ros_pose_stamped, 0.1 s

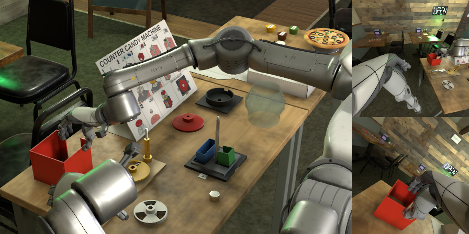R 857 63 150, 34 3 -94, 94 6 34, 55, tips 13 15 134, 25 86 135, 7 86 136, -12 86 131. L 443 450 392, 8 -54 -84, -99 -14 0, 104, tips 9 10 133, 25 -112 135, 6 -113 135, -11 -113 131. Base. Camera -109 1046 1092, 45 -71 -54, -85 -53 0
right_pose: {position: {x: 0.8573, y: 0.0633, z: 0.1500}, orientation: {x: 0.673, y: 0.719, z: 0.128, w: 0.117}}
right_gripper: {position: 0.0546}
right_thumb: {thumb_x: 0.0128, thumb_y: 0.0152, thumb_z: 0.1337}
right_index: {index_x: 0.0251, index_y: 0.0856, index_z: 0.1355}
right_middle: {middle_x: 0.0068, middle_y: 0.0864, middle_z: 0.1355}
right_ring: {ring_x: -0.0115, ring_y: 0.0863, ring_z: 0.1313}
left_pose: {position: {x: 0.4430, y: 0.4495, z: 0.3921}, orientation: {x: 0.723, y: -0.629, z: 0.215, w: 0.186}}
left_gripper: {position: 0.1037}
left_thumb: {thumb_x: 0.0088, thumb_y: 0.0099, thumb_z: 0.1331}
left_index: {index_x: 0.0249, index_y: -0.1124, index_z: 0.1349}
left_middle: {middle_x: 0.0065, middle_y: -0.1126, middle_z: 0.1353}
left_ring: {ring_x: -0.0114, ring_y: -0.1133, ring_z: 0.1313}
base: {forward: 0.0000, left: 0.0000, turn_left: 0.000}

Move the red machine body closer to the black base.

right_pose: {position: {x: 0.8578, y: 0.0624, z: 0.1348}, orientation: {x: 0.673, y: 0.719, z: 0.126, w: 0.121}}
right_gripper: {position: 0.0434}
right_thumb: {thumb_x: 0.0137, thumb_y: 0.0216, thumb_z: 0.1345}
right_index: {index_x: 0.0251, index_y: 0.0813, index_z: 0.1355}
right_middle: {middle_x: 0.0068, middle_y: 0.0814, middle_z: 0.1355}
right_ring: {ring_x: -0.0115, ring_y: 0.0820, ring_z: 0.1313}
left_pose: {position: {x: 0.4429, y: 0.4494, z: 0.3922}, orientation: {x: 0.723, y: -0.629, z: 0.215, w: 0.186}}
left_middle: {middle_x: 0.0065, middle_y: -0.1125, middle_z: 0.1353}
base: {forward: 0.0000, left: 0.0001, turn_left: 0.000}
